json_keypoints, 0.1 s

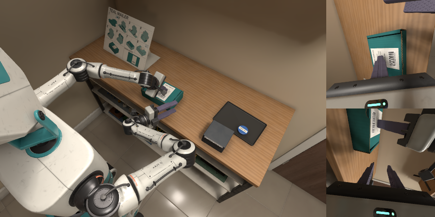R 566 -135 915, 92 -35 -16, 17 0 98, 50. L 659 -10 879, 57 0 -82, -82 0 -57, 0. Base. Camera 105 -419 1701, 44 34 -83, 59 -81 -2
{"right": {"points": [455.5, -92.9, 934.7, 560.1, -134.9, 880.6, 572.2, -135.2, 949.7]}, "left": {"points": [590.9, -9.6, 978.2, 650.5, -10.2, 873.6, 667.0, -10.2, 884.9]}, "base": [0.0, 0.0, 0.000]}

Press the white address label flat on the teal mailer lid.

{"right": {"points": [456.2, -99.0, 935.5, 560.6, -141.6, 881.6, 572.6, -141.8, 950.7]}, "left": {"points": [591.0, -8.9, 974.6, 650.0, -9.3, 869.7, 666.6, -9.3, 880.9]}}
